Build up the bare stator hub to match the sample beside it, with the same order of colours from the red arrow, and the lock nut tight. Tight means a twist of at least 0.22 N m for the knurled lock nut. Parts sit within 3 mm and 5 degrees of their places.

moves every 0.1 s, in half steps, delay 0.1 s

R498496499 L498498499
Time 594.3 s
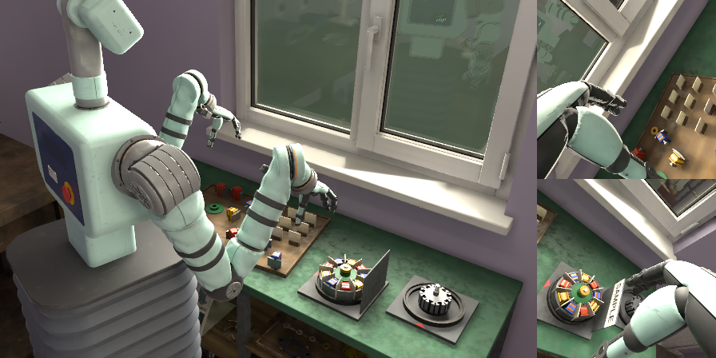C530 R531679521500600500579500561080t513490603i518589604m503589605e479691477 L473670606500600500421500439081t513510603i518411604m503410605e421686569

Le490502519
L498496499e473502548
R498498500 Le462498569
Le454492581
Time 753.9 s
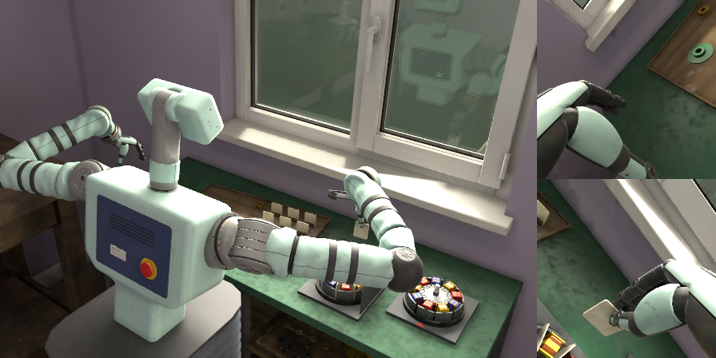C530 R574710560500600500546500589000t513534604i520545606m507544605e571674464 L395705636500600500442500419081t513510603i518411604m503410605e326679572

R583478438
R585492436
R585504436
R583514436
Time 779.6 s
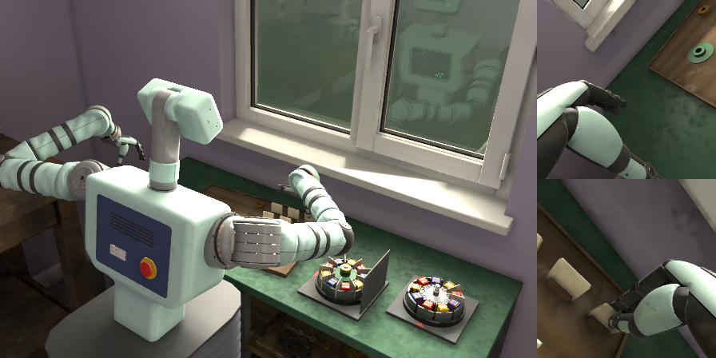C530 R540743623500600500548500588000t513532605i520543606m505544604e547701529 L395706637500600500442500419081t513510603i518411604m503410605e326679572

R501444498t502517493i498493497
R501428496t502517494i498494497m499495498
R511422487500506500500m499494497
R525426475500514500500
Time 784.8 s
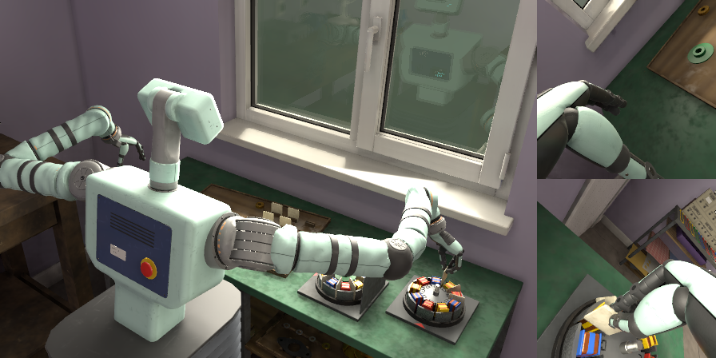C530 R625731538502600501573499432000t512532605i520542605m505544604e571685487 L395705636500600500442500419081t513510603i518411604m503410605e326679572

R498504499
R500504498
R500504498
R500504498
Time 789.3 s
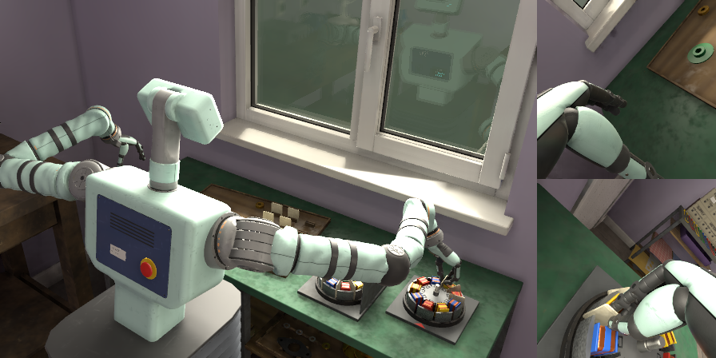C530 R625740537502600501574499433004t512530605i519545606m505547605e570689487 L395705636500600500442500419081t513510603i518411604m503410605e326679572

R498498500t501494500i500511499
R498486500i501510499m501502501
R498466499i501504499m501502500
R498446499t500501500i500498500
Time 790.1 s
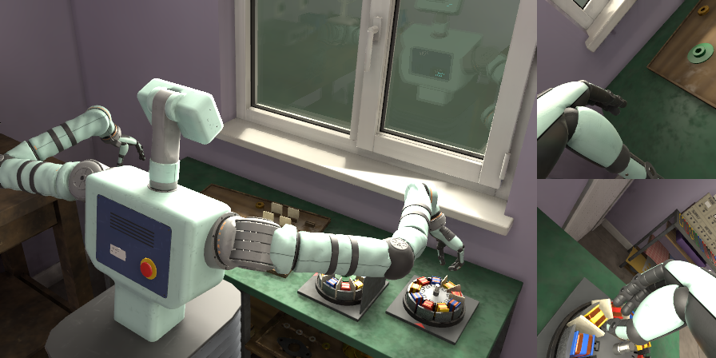C530 R624727538503600501574499433013t513526604i520552605m505552605e571684486 L395705636500600500442500419081t513510603i518411604m503410605e326679572

hold
hold
R499498496500490500500
R501498496498474500500
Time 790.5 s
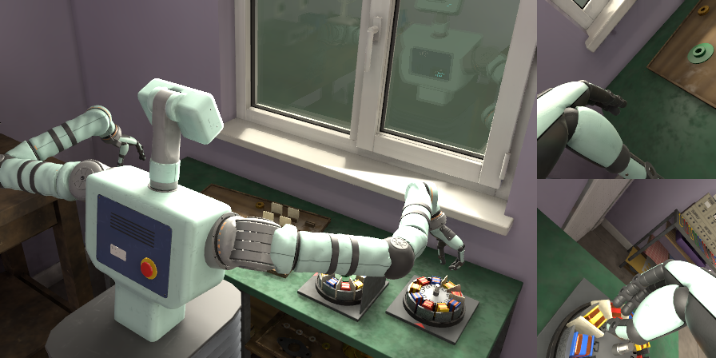C530 R624727538502600500576498435013t513526605i520552605m505552605e571684485 L395705637500600500442500419081t513510603i518411604m503410605e326679572

R503496495499464502500
R502496493497462503500
R502498493497462503500
R503498495499462502500
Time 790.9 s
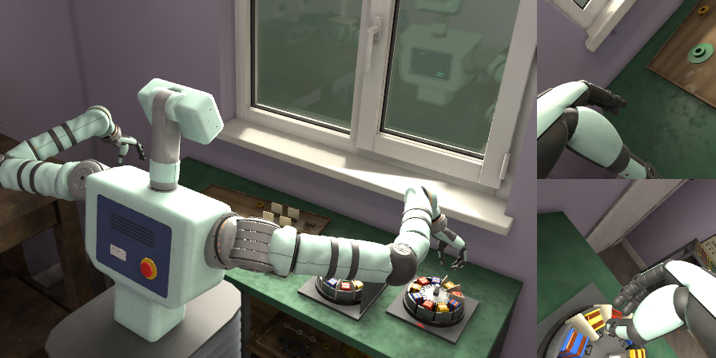C530 R625727537501600498591499459012t513526605i520552605m505552605e572683478 L395705636500600500442500419081t513510603i518411604m503410605e326679572

R503496495498462500500
R501496496496462501500
R501496496496462501500
R502498493498462500500
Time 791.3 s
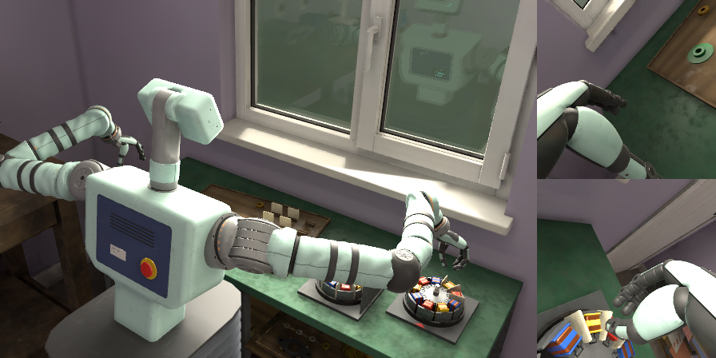C530 R626727536501600496599499487012t513526605i520552605m505552605e571682472 L395705636500600500442500419081t513510603i518411604m503410605e326679572

R502498493498462500500
R503496495496462501500
R501496496496462501500
R502498493498462499500
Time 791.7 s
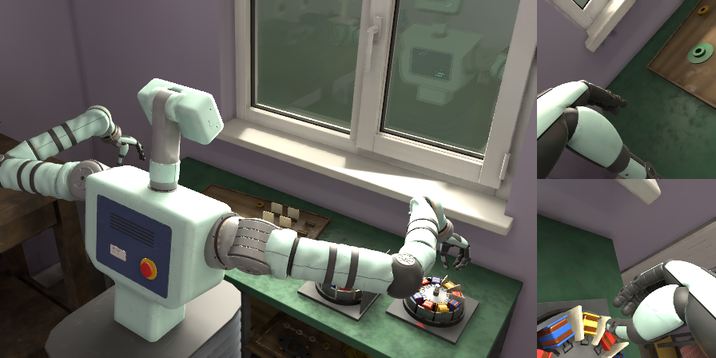C530 R626727535502600493599499517012t513526605i520552605m505552605e571680466 L395705636500600500442500419081t513510603i518411604m503410605e326679572

R503498495498462499500
R501498496496462501500
R500496494498462499500
R502496493498462499500
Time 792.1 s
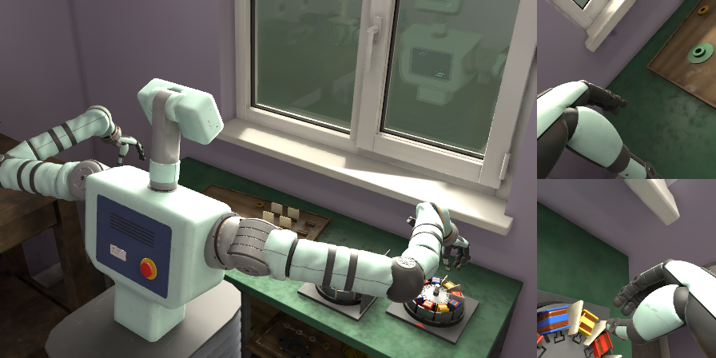C530 R627727534505599492589499545012t513526605i520552605m505552605e570678461 L395705636500600500442500419081t513510603i518411604m503410605e326679572

R502498493498462499500
R501496496498462499500
R501496496498462499500
R500498494497462497500
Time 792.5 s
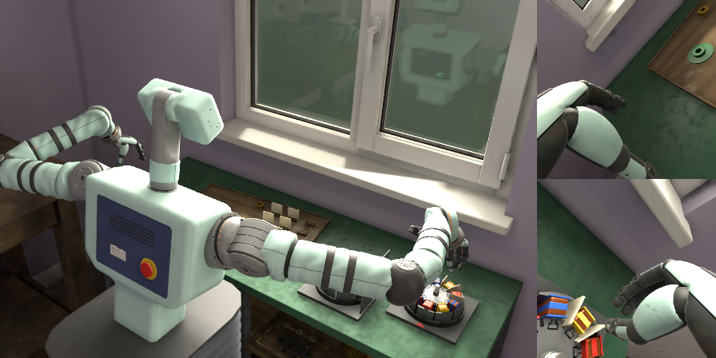C530 R628727534509599491573499569012t513526605i520552605m505552605e569677458 L395705636500600500442500419081t513510603i518411604m503410605e326679572

R502498493497462497500
R502496493497462497500
R500498494497462497500
R501498496499460496500
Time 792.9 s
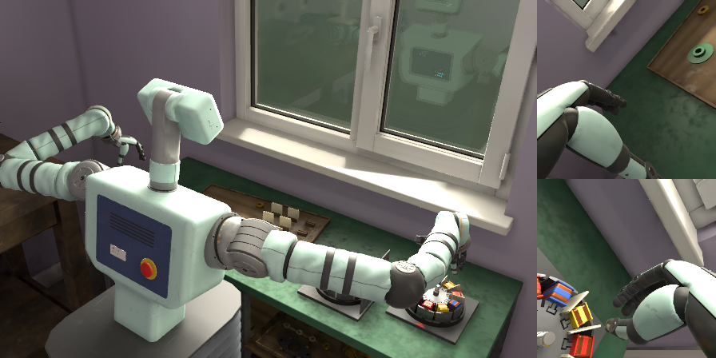C530 R629727533514599492550499587012t513526605i520552605m505552605e568678457 L395705636500600500442500419081t513510603i518411604m503410605e326679572

R501498496500460498500
R500496494497462497500
R500496494499462496500
R500498494499462496500
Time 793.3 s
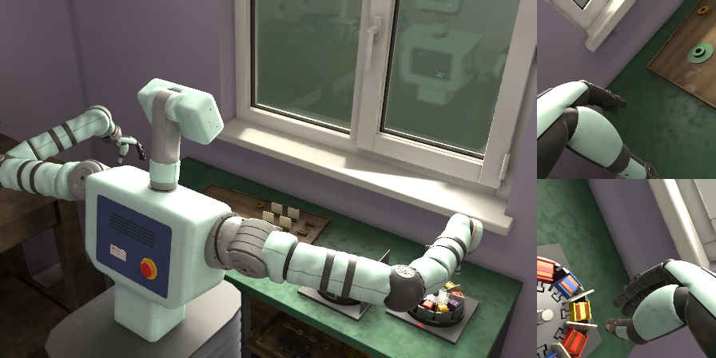C530 R629727532518598496522499597012t513526605i520552605m505552605e568681457 L395705636500600500442500419081t513510603i518411604m503410605e326679572

R502498493499462496500
R502496493499462496500
R500496494499462496500
R500498494499462496500
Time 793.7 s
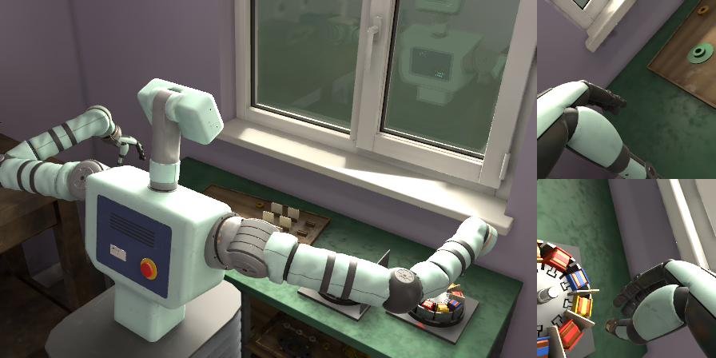C530 R630727531521598502493500600012t513526605i520552605m505552605e569684461 L395705636500600500442500419081t513510603i518411604m503410605e326679572

R501510496501470496500
R501528496500482498500
R500528498
R498512499500498500500
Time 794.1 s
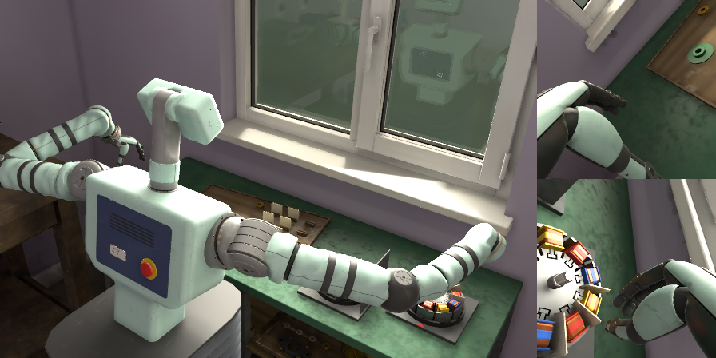C530 R631731531522597505478500597012t513526605i520552605m505552605e569688465 L395705636500600500442500419081t513510603i518411604m503410605e326679572

hold
hold
R500498498
R500512498498500500500
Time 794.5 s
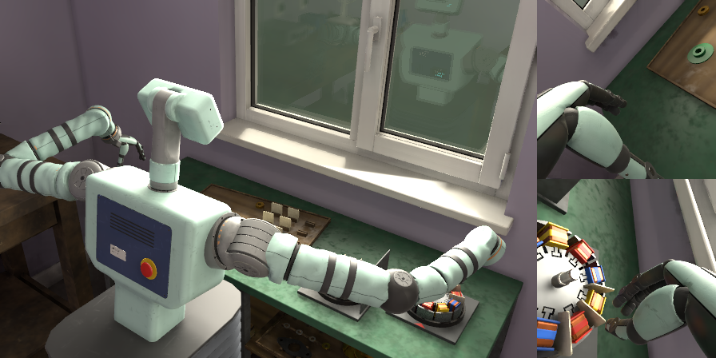C530 R630732530522597506477500597012t513526605i520552605m505552605e569689465 L395705636500600500442500419081t513510603i518411604m503410605e326679572

R498528499499500502500
R498528499
R498518499
R498510499
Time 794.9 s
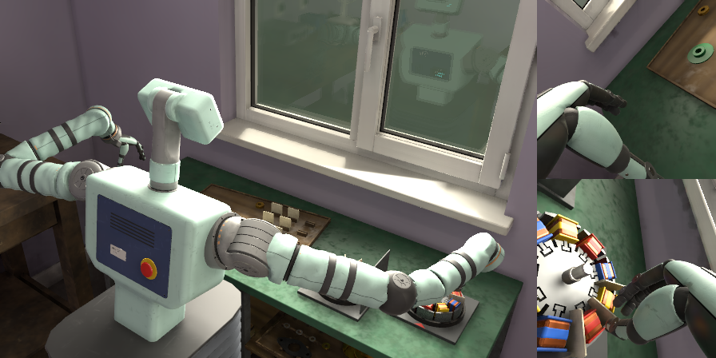C530 R630738530521598505477500597012t513526605i520552605m505552605e569691466 L395705636500600500442500419081t513510603i518411604m503410605e326679572

R498506499t500503500i500498500m500498500
Rt500505500i500495500m500495500
hold
Rt499505500i500495500m500495500
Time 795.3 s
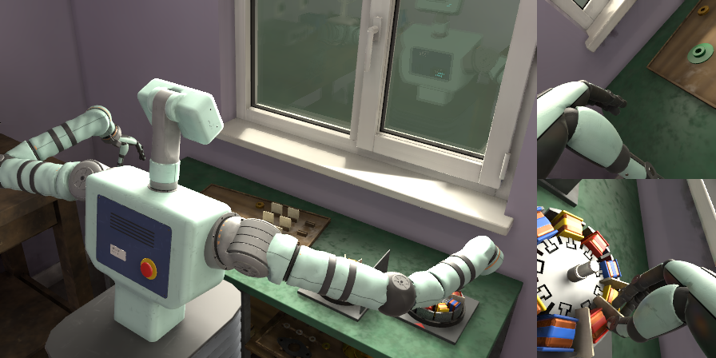C530 R630739530521598505477500597005t513530605i520548605m505548605e568692467 L395705636500600500442500419081t513510603i518411604m503410605e326679572

Rt499505500i500495500m500495500
Rt500505500i500495500m500495500
Rt500502499i500499499m500499499
R500498498t501507497i499497498m500497498
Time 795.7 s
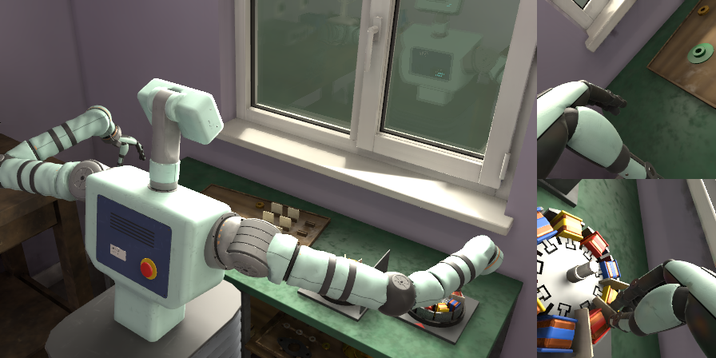C530 R630739530521598505477500597000t513532605i520545606m506545606e568692467 L395705636500600500442500419081t513510603i518411604m503410605e326679572

Rt501512494i498495497m499495496
Rt502515494i498493497m499493496
hold
hold
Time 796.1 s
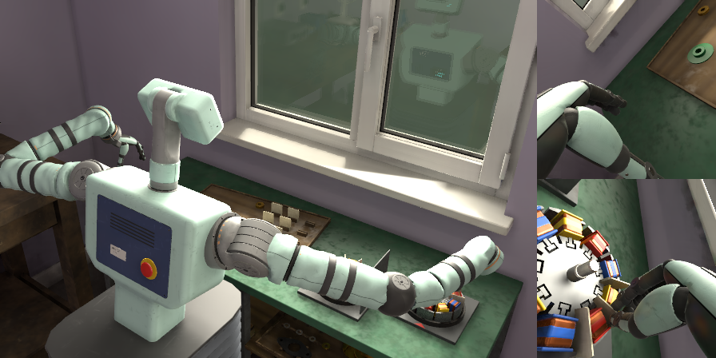C530 R630739530521598505477500597000t513534604i519545605m505544605e568692467 L395705636500600500442500419081t513510603i518411604m503410605e326679572

R498492499t501513495
R498490499
R498488500
R498488500499500502500
